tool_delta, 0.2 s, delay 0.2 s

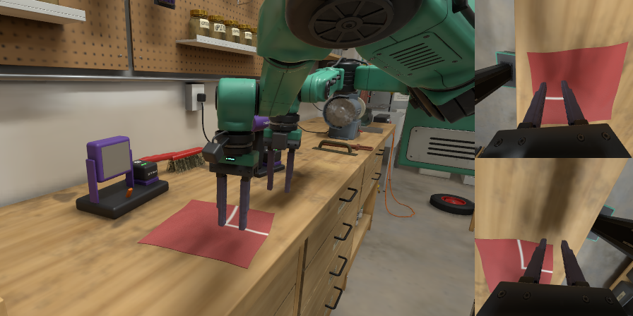R 107 246 652, 0 100 0, 95 0 -33, 30. L -2 262 500, 0 100 0, -95 0 32, 30. Camera 1207, 1 27 96, 100 -3 0

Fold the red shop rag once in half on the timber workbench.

R461494518501500500500 L548464507500500500500
